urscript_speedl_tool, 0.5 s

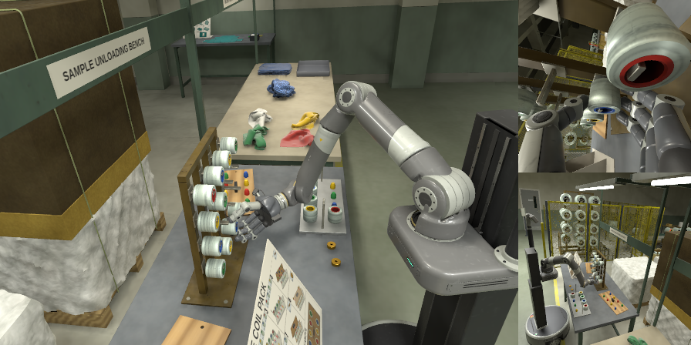R -124 788 1006, -87 16 -48, 4 97 25, 51, tips 0 -38 176, 30 34 178, 0 36 179, -30 34 178. Base. Camera 902, -3 50 87, 100 5 0

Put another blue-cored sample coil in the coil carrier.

speedl(in_tool([-0.006, -0.013, -0.014, 0.00, -0.09, -0.01]), a=5)
rq_move(199)
set_thumb([0.000, 0.032, -0.012])
set_index([0.000, -0.011, -0.004])
set_middle([0.000, -0.015, -0.005])
set_ring([0.000, -0.011, -0.004])
set_base([0.000, 0.000, 0.000])
